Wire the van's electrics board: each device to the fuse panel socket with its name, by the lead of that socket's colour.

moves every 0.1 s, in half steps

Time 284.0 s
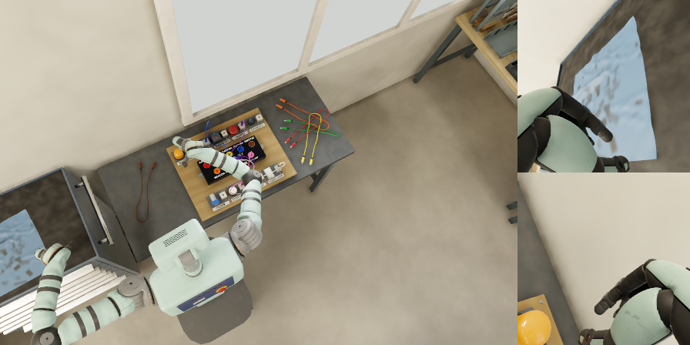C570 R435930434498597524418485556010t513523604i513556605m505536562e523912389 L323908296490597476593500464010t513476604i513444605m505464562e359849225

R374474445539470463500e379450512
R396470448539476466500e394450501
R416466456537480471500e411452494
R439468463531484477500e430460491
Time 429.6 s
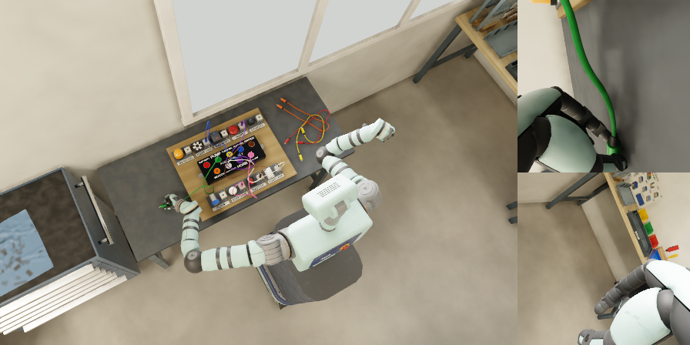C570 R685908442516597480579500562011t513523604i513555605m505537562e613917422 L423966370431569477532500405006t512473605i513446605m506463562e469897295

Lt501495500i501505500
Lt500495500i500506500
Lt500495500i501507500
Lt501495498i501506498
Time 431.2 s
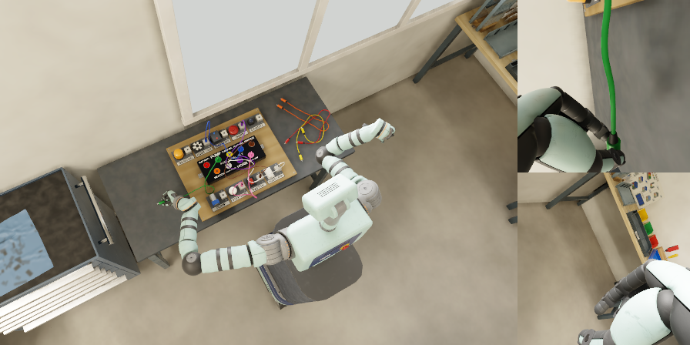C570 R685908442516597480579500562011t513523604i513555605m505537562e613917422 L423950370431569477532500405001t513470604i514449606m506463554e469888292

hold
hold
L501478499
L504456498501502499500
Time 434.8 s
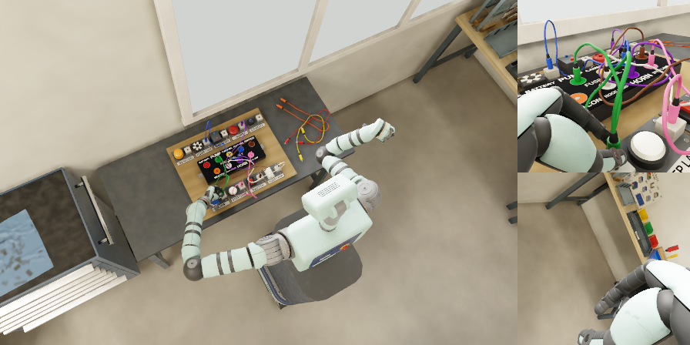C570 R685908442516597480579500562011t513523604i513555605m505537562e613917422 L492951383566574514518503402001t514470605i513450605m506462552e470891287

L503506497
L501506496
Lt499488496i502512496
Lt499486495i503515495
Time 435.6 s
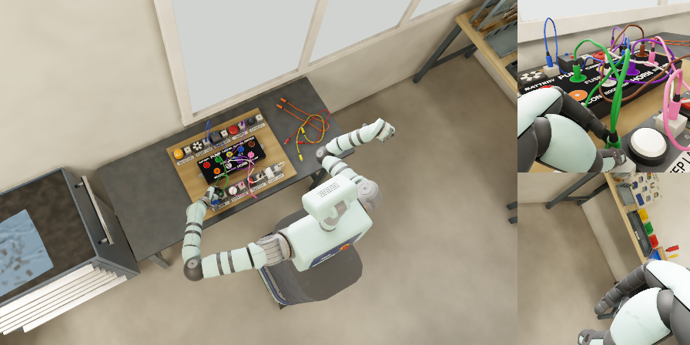C570 R685908442516597480579500562011t513523604i513555605m505537562e613917422 L492952383566574514518503402001t514469604i514450606m506462552e470892287

L503502497
L503504497
L504506496
L504508496
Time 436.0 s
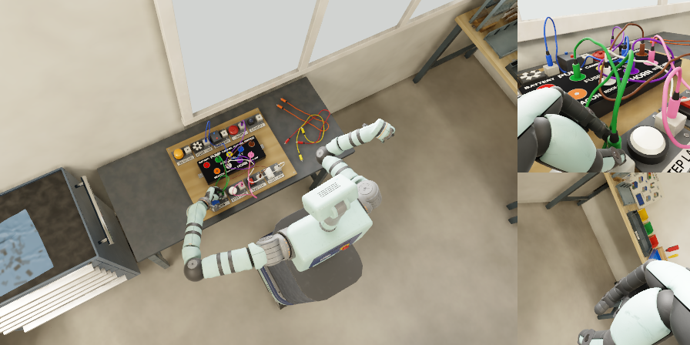C570 R685908442516597480579500562011t513523604i513555605m505537562e613917422 L492952382566574514518503402000t514469604i515450606m506462552e470892287

L503510497
L503512497
L501514496
L503514494
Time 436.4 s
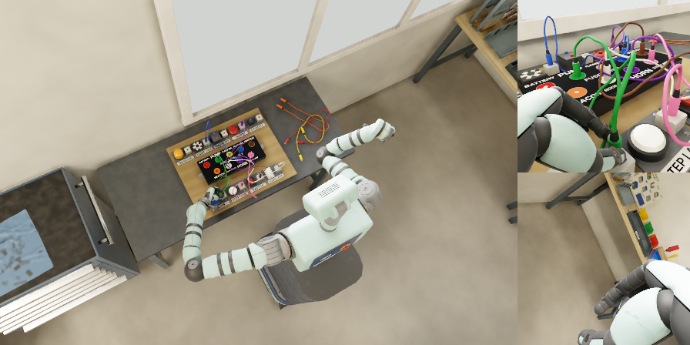C570 R685908442516597480579500562011t513523604i513555605m505537562e613917422 L492953382566574515518503402000t515469604i515450606m506462552e470893286

L504514496
L504516496
L501512496t501478490
hold
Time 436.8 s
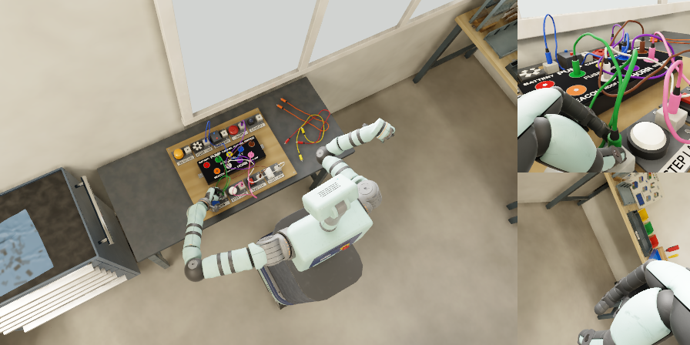C570 R685908442516597480579500562011t513523604i513555605m505537562e613917422 L492954382566574514518503402000t515468604i515449606m506462552e471894286

hold
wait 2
L503512494
hold
L501512496
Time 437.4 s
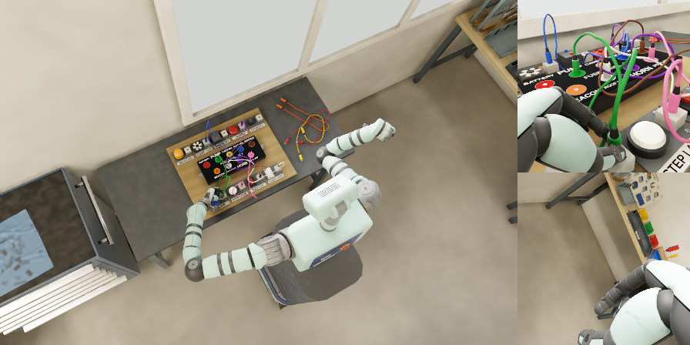C570 R685908442516597480579500562011t513523604i513555605m505537562e613917422 L492954382566574515518503402000t516467604i515449606m506462552e471894286

hold
hold
L504506496
L503500497
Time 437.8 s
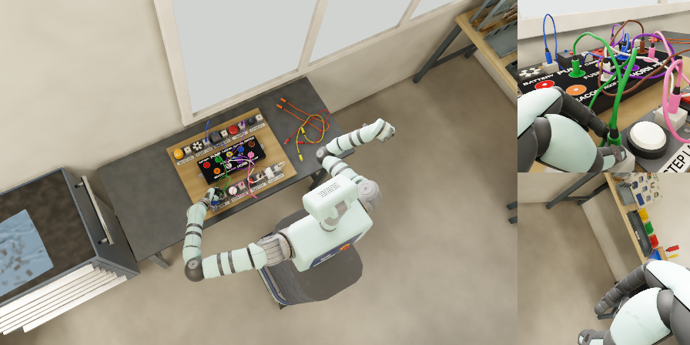C570 R685908442516597480579500562011t513523604i513555605m505537562e613917422 L492954382566574514518503402000t516468604i515449606m506462552e471894286

L503498497
L504496498
hold
hold
Lt501484494i502519493
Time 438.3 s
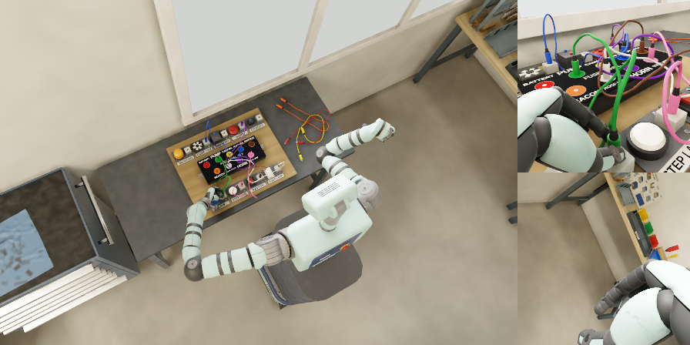C570 R685908442516597480579500562011t513523604i513555605m505537562e613917422 L492954382566574514518503402000t515468604i515449606m506462552e470893286

Lt500495498i500507498
Lt500501500i499500500
Lt499501500i498499500
Lt499502500i499499500
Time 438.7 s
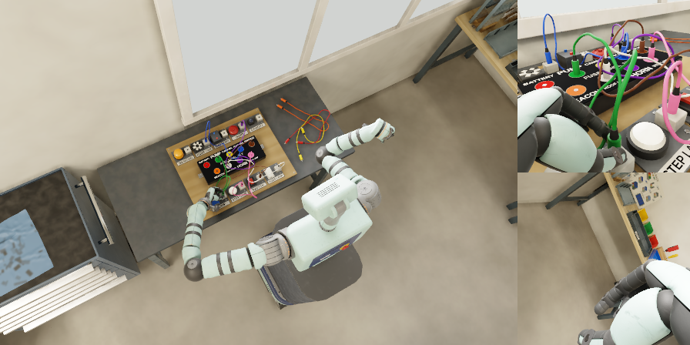C570 R685908442516597480579500562011t513523604i513555605m505537562e613917422 L492954382566574514518503402003t515470604i515446606m506462552e470893286

Lt500502500i500498500
Lt500506500i500496499m500500502
Lt499506500i499497499m500501505
L501496499i498499499
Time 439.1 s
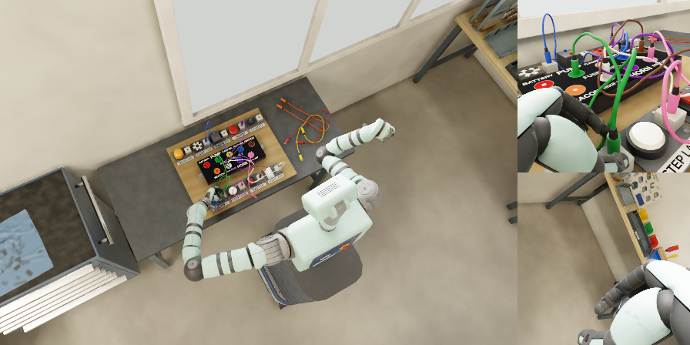C570 R685908442516597480579500562011t513523604i513555605m505537562e613917422 L492954382566574514518502402009t514475604i514443606m506463556e470893286

Lt498503500i498501500m499500505
L500494497m499500505
L491480498
L483460495
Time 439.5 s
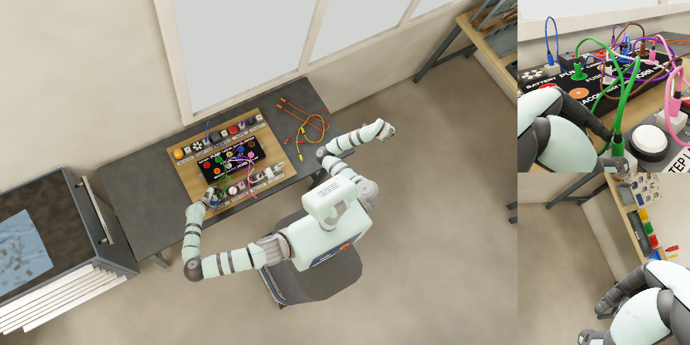C570 R685908442516597480579500562011t513523604i513555605m505537562e613917422 L490951382566574514518503402011t513477604i513444606m505463561e470892286

L478434494499504504500m500500502
L486412498499508510500
L514410521498518520500
L545424546496528531500
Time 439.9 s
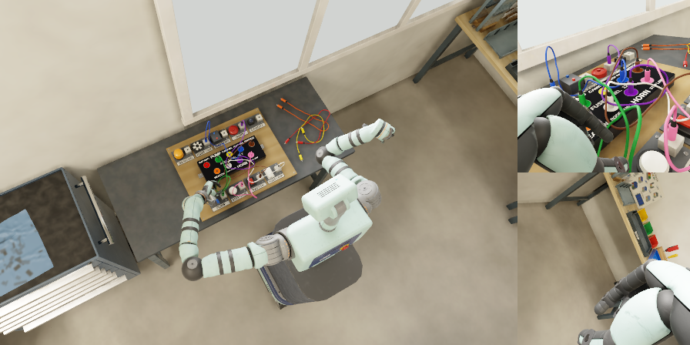C570 R685908442516597480579500561011t513523604i513555605m505537562e613917422 L489936383560579508510503401011t513477604i513444606m505463562e470881287

L564450566498534538500
L576472577501536541500
L582486580503536541500
L585492579508536542500
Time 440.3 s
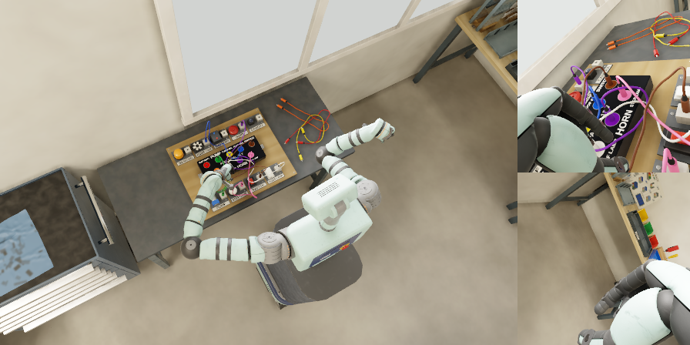C570 R685908442516597480579500562011t513523604i513555605m505537562e613917422 L506930401530595495479501402011t513477604i513444606m505463562e467884307

L584494577512536540500
L584494574513534539500
L584494574516534539500
L581496574519536539500
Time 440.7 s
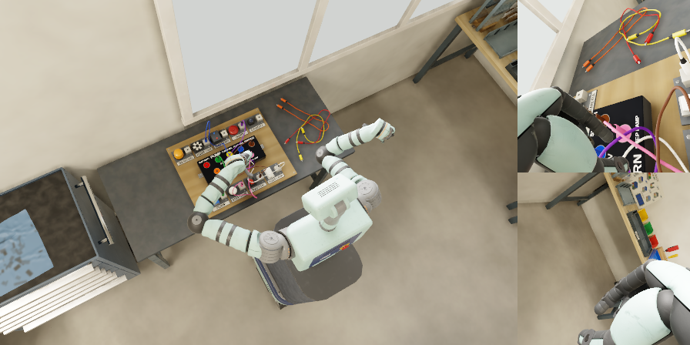C570 R685908442516597480579500562011t513523604i513555605m505537562e613917422 L523929418499600502453501412011t513477604i513444606m505463562e471888332

L581498574522536536500
L580498573524536533500
L578500571526536531500
L578500571528536531500
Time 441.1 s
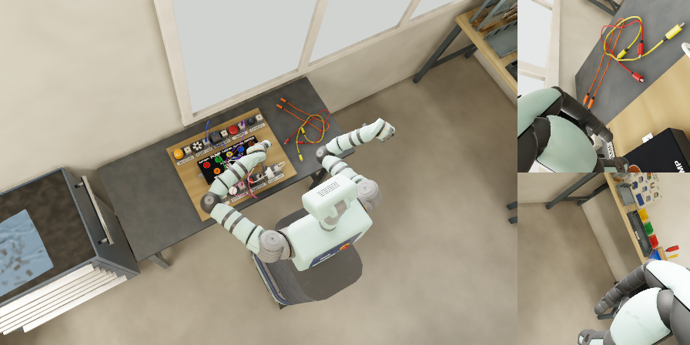C570 R685908442516597480579500562011t513523604i513555605m505537562e613917422 L540930435477595523430500428011t513477604i513444606m505463562e483891353

L572506563530534527500
L561512552527530521500
L543514539520522513500
L527512524515516508500
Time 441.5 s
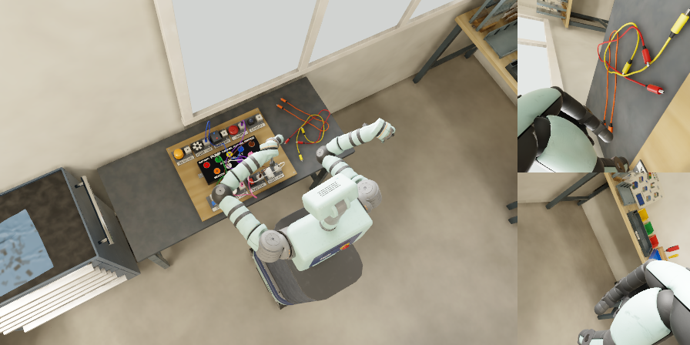C570 R685909442516597480579500562011t513523604i513555605m505537562e613917422 L552932447470586542418500443011t513477604i513444606m505463562e494895364

L510508509507508504500
hold
hold
hold
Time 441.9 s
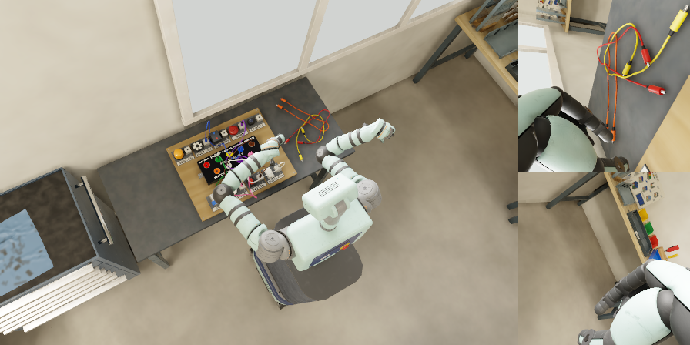C570 R685908442516597480579500562011t513523604i513555605m505537562e613917422 L553933448470584546416500446011t513477604i513444606m505463562e495896365

hold
hold
hold
L497498497
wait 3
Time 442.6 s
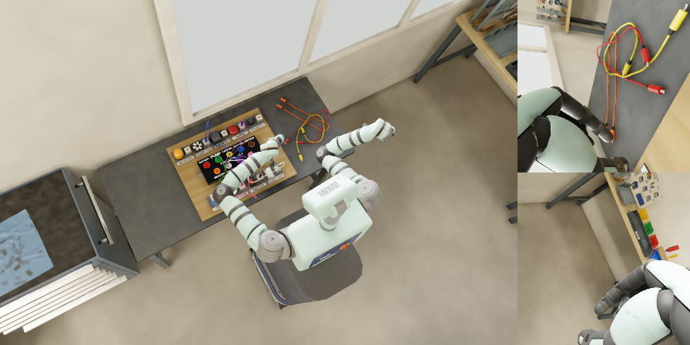C570 R685908442516597480579500562011t513523604i513555605m505537562e613917422 L553933448470584546416500446011t513477604i513444606m505463562e495897364

B500497500
B500486500
B500472500
B500459500
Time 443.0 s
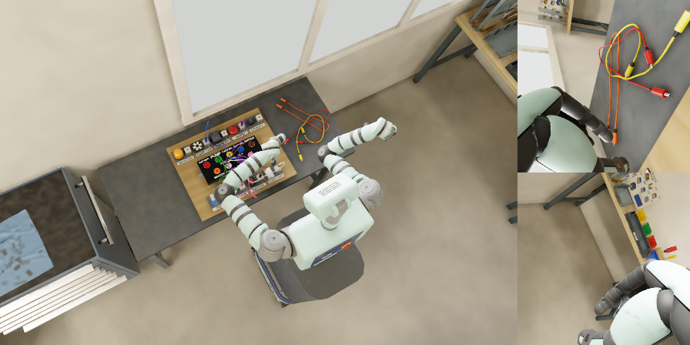C570 R688907444517597480579499562011t513523604i513555605m505537562e618917425 L556933450471584546416501445011t513477604i513444606m505463562e500897367

B500449500
B500444500
B500443500
B500446500
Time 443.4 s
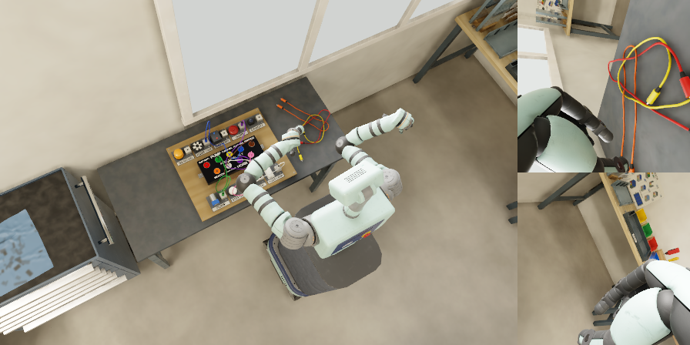C570 R712909457516597480579500562011t513523604i513555605m505537562e639917436 L580933463470584546416500446011t513477604i513444606m505463562e521897379

B500454500
B501466500
B501479500
hold
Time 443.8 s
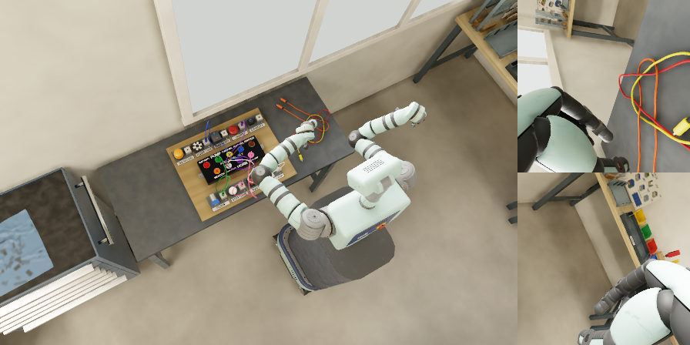C570 R726909465515597479579501562011t513523604i513555605m505537562e653917444 L594933471470584546416500445011t513477604i513444606m505463562e534897386

hold
hold
hold
hold
